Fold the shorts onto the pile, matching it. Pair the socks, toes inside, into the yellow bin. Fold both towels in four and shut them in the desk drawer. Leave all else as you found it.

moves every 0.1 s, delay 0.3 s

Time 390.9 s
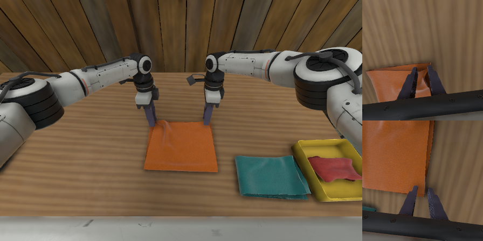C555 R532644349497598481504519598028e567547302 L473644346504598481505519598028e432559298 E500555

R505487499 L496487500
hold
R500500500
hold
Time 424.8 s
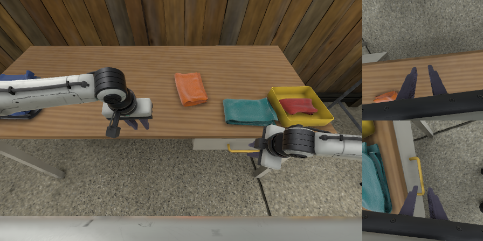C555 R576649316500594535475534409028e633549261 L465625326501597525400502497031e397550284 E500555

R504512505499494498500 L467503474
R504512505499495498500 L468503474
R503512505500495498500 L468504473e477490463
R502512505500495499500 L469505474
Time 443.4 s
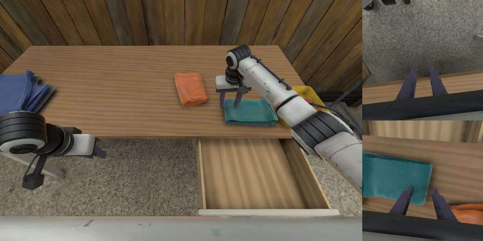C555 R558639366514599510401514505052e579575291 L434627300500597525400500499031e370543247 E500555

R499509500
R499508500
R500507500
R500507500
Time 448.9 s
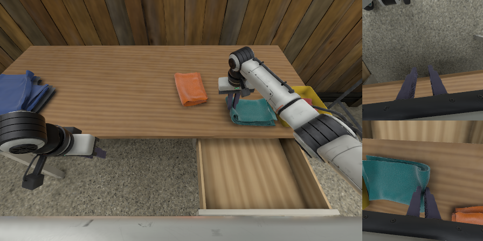C555 R562640365516598509401515507010e581576289 L434627300500597525400500499031e370543247 E500555

R506469496500497503500
R508469496500497502500
R508470495500497502500
R508471493500497502500
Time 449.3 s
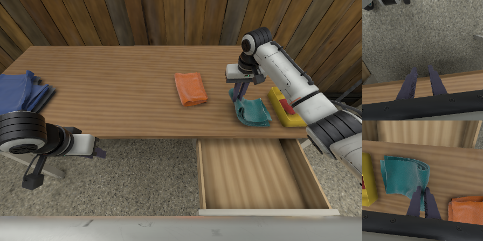C555 R564626364511599510401510506010e587573290 L434627300500597525400500499031e370543247 E500555

R510471492500495502500e517488498
R511472491500493502500e523483497
R511473488500491501500e527480495
R511474485500489501500e528479493
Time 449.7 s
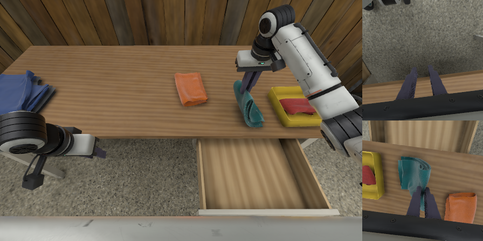C555 R568610361506599511400506501010e592569289 L434627300500597525400500499031e370543247 E500555

R512476483500488501500e529479490
R512479481500488500500e529479487
R513485479500487500500e528483484
R514491478500486500500e527486481
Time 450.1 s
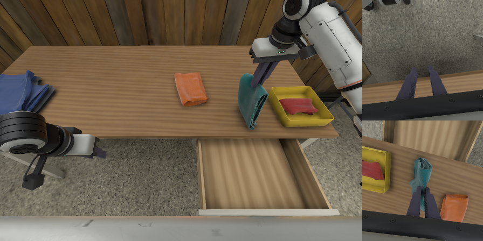C555 R573598356503599513401505487010e604561287 L434627300500597525400500499031e370543247 E500555

R514496479501486499500e526488479
R514499479501486498500e523489479
R513500478500485498500e520493479
R513500478500485498500e518496478
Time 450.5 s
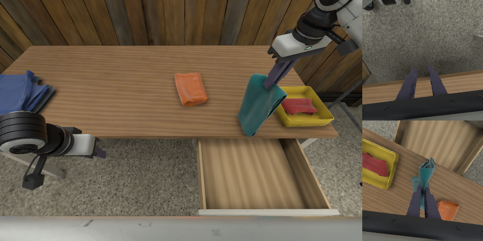C555 R579591347501599515405505468010e617554280 L434627300500597525400500499031e370543247 E500555

R514501478500485497500e517497477
R514500478501485497500
R513500479501486498500
R513501479500486498500
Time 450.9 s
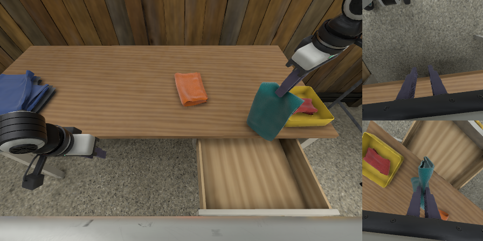C555 R585591337500599516415509448010e627550270 L434627300500597525400500499031e370543247 E500555

R512501480500485498500
R512501482501485497500
R512501483501485497500
R512502485501486497500
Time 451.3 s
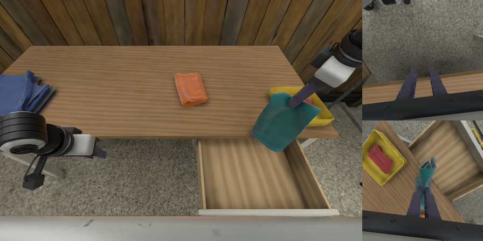C555 R591591328500598518429513430010e634548259 L434627300500597525400500499031e370543248 E500555

R512504486502486497500
R512507486503486497500
R512509486503486497500
R512511487503486496497
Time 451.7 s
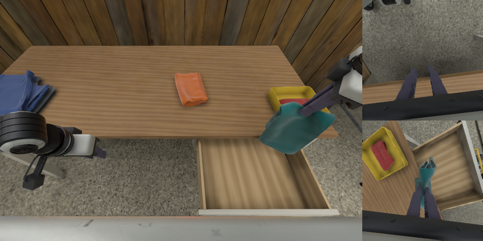C555 R596592320501598520448517417010e638545248 L434627300500597525400500499031e370543248 E500555

R511514488503486496497
R510516490503486497497
R509518492504486497497
R507519495504486497497
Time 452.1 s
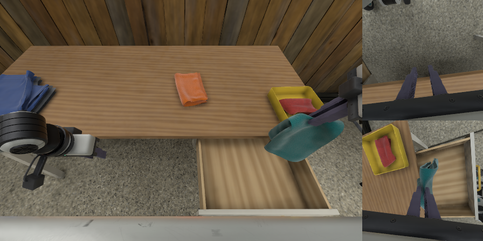C555 R602596314501597524468524408009e642538235 L434627300500597525400500499031e370543248 E500555

R506523498504489497497
R505527500505492497497
R503530501505495498497
R502530502504496499497
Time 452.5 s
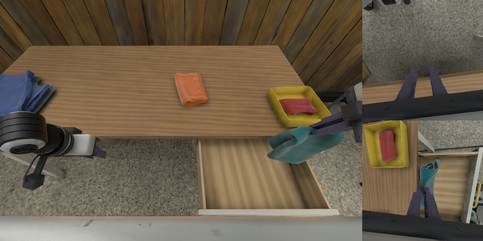C555 R606604311500595530490530405009e642532226 L434627301500597525400500499031e370543248 E500555

R501524502503497499497
R501517502502498499497
R500508501501499500497
R500502500501500500497
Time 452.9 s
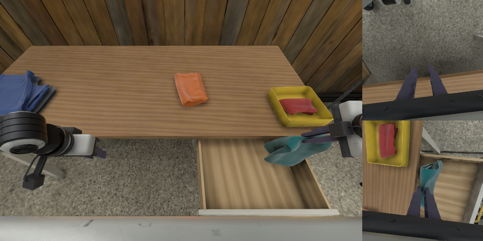C555 R607617311500593536499536407009e642531225 L434627300500597525400500499031e370543248 E500555

R500500500501500499497
R500500500500500500497
R500500500500500500497
R500499500501500500497
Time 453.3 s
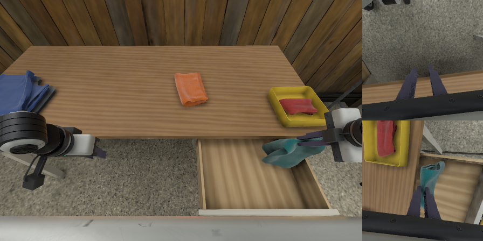C555 R607622312500592538501538408009e642532225 L434627300500597525400500499031e370543247 E500555

R500499500500500500497
R500500500500500500497
R500500500500499500497
R500500500500499500497
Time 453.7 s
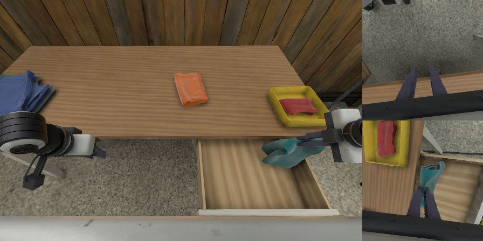C555 R607622312500592538501538408009e642532225 L434627300500597525400500499031e370543247 E500555

R500499500501500499497
R499499500500500500497
R500500500500500500500
hold
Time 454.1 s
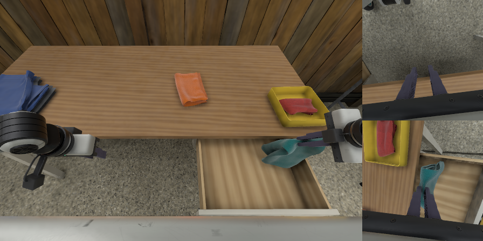C555 R607622312499593538501538408009e642532225 L434627300500597525400500499031e370543248 E500555

hold
hold
hold
hold
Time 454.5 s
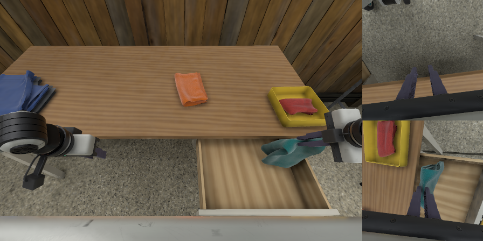C555 R607622312500592538501538408009e642532225 L434627300500597525400500499031e370543247 E500555

hold
hold
hold
R498500504501500500500
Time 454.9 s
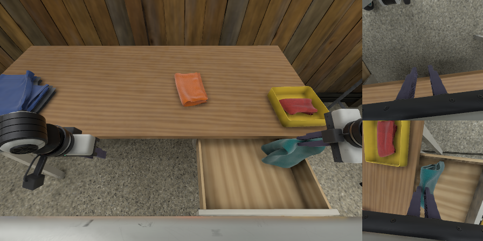C555 R607622312500592538501538408009e642532225 L434627300500597525400500499031e370543248 E500555

R495500508502500500500
R492501512504499500500
R490502514506499500500
R490505509506500500497
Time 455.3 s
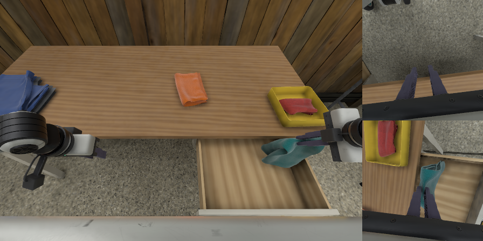C555 R607622313500592539501539408009e642533226 L434627300500597525400500499031e370543248 E500555

R492507501506500500497
R495508492504500500497
R498508485502500500497
R499508484501499500497
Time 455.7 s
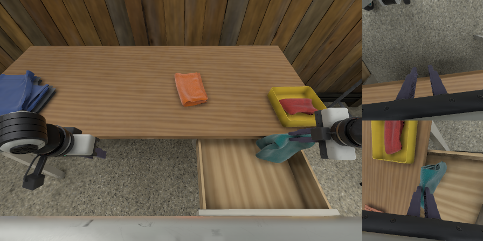C555 R603624317500589546501546411009e642536228 L434627300500597525400500499031e370543247 E500555

R499509483500500500497
R500509483500500500497
R500510484500500500497
R500510484500500500497
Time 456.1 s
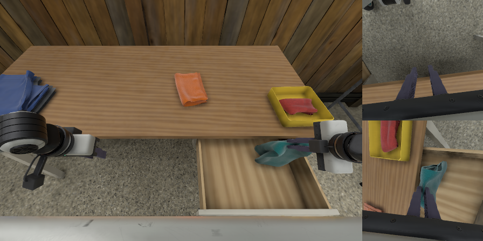C555 R602627311499587549502549413009e642534226 L434627300500597525400500499031e370543248 E500555

R500510484500500500497
R501510485500500500497
R500510486500500500497
R500509488500500500497
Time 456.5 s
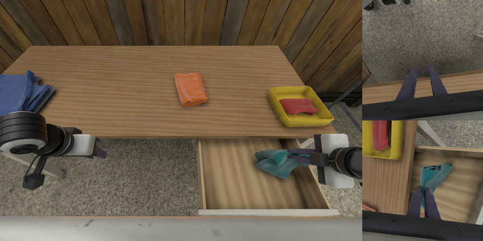C555 R602632304500588548501548412009e642531224 L434627300500597525400500499031e370543247 E500555

R500506491500500500497
R500503495500500500497
R500501499500500500497
R500500500500500500497
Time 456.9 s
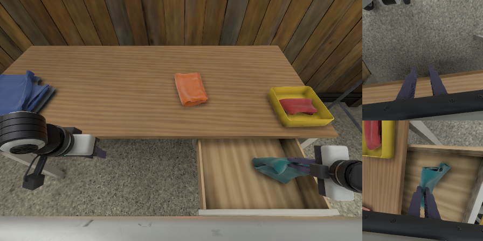C555 R602636299499588548501548412009e642530223 L434627300500597525400500499031e370543248 E500555

hold
R500499500500500500497
hold
hold
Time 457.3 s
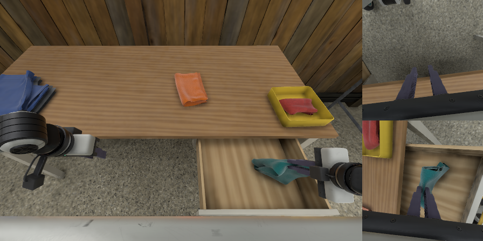C555 R601637297499588548501548412009e642530223 L434627300500597525400500499031e370543247 E500555

hold
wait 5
R501496503499501500500
R501491505498502501500
R500486507497503501500
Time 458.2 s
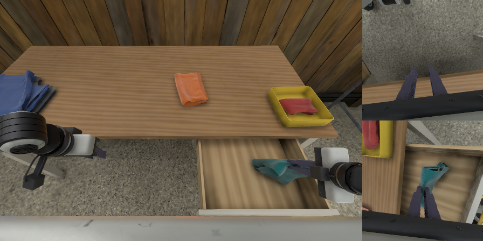C555 R601636297499588548501548412009e642530223 L434627300500597525400500499031e370543248 E500555

R500482509496504501500
R500480509495504502500
R500480509494505503500
R500480508493507503500
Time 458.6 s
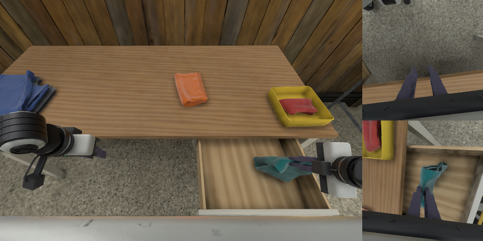C555 R602633299500589545498545411009e642529223 L434627300500597525400500499031e370543248 E500555

R500481505493508503500
R500485502494509503500
R500490500495511502500
R501493500496513501500
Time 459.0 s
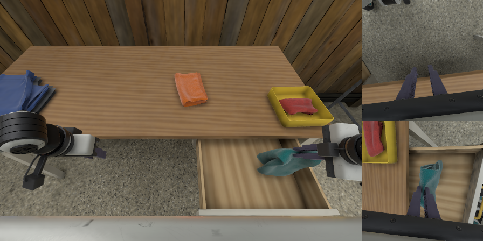C555 R602624303500593537489536408009e642529223 L434627300500597525400500499031e370543248 E500555

R502494500497514501500
R502494499497513501500
R502494499497513501500
R501494499497513502500
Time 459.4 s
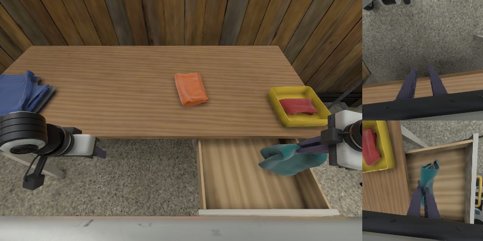C555 R602619303502596529473529408009e642532225 L434627300500597525400500499031e370543248 E500555

R501496499496513502500
R502496500496513501500
R502497500497513501500
R501498499497513501500
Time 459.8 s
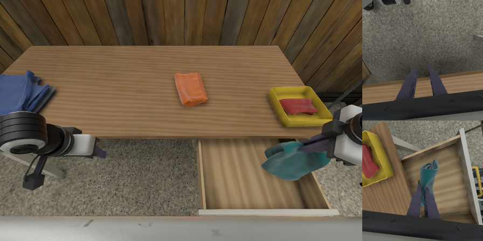C555 R603616303505597524454524414009e642534228 L434627300500597525400500499031e370543247 E500555

R502499499497513501500
R503499500499513500500
R503500500500513499500
R502500501501513499500
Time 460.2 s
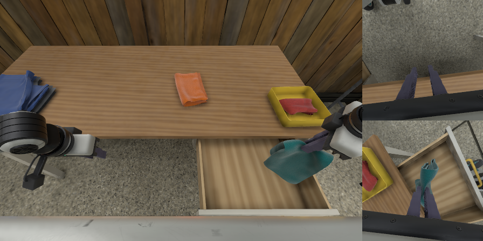C555 R603615303507598518437518424009e642537231 L434627300500597525400500499031e370543248 E500555

R503500502502514498500
R503500503502513498500
R503501503502513498500
R504501504502513498500
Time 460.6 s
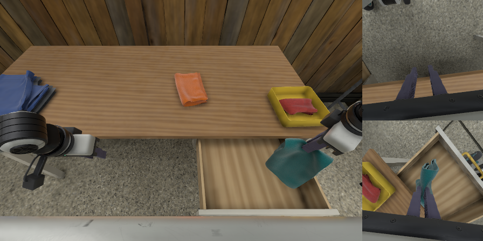C555 R605615303511598515424518438009e642540233 L434627300500597525400500499031e370543248 E500555

R504502503501513498500
R504502504501513498500
R504502505502513498500
R504502505502513498500
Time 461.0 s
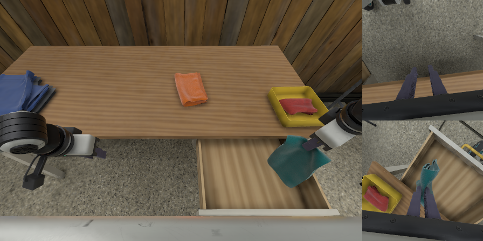C555 R606615304517597515413523456009e641542236 L434627300500597525400500499031e370543248 E500555

R503503505502513498500
R504504506502514497500e497508511
R504505505502513498500
R504504504501510498500
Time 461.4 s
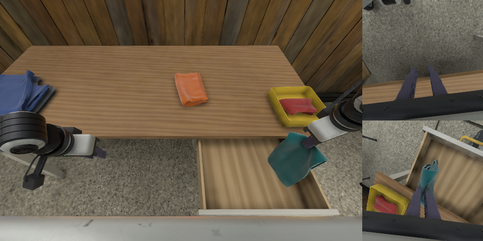C555 R608616306523596513407526474009e640547240 L434627300500597525400500499031e370543248 E500555

R503503502501507499500
R501501501501504499500
hold
hold
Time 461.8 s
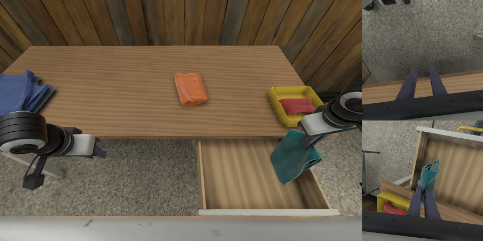C555 R610618308529595511405529493009e639550244 L434627300500597525400500499031e370543248 E500555

hold
hold
hold
hold
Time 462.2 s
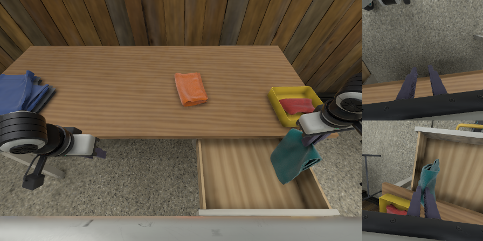C555 R610618309530595511405530496009e638551245 L434627300500597525400500499031e370543247 E500555

hold
hold
hold
R498504502500501500500
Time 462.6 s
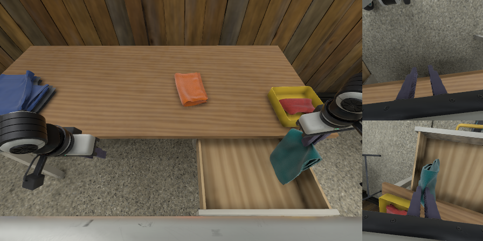C555 R610618309530595511405530496009e638550245 L434627300500597525400500499031e370543247 E500555

R496508503501502499500
R492511503502502497500
R488513503503502497500
R485512502502502497500
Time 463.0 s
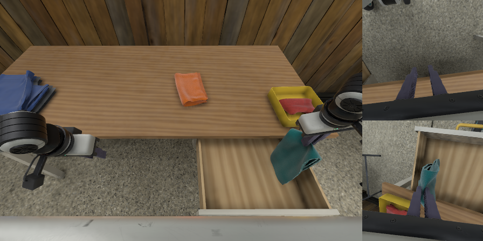C555 R609619309530595510405530497009e638551245 L434627301500597525400500499031e370543248 E500555

R483510501
R481508501500500499500
R481507501
R481507501500500499500
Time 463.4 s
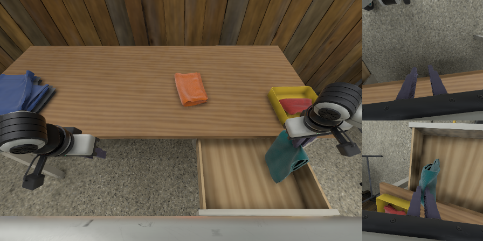C555 R605624310534593512406534501009e635557250 L434627300500597525400500499031e370543248 E500555

R481507501
R481508500
R481509500500500499500
R482510500
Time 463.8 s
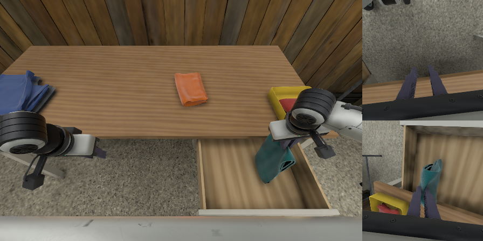C555 R596628311535593512407536500009e631563255 L434627300500597525400500499031e370543248 E500555

R482510501
R482511500
R482511500e489508510
R483511500
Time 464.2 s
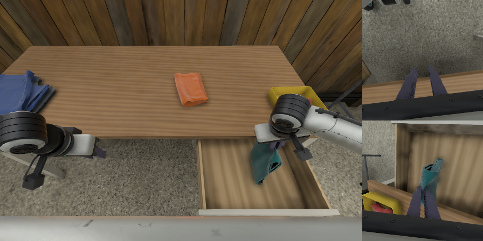C555 R588632311536592512407537500009e625569260 L434627300500597525400500499031e370543247 E500555

R483512501
R484513500
R484512500
R487510500
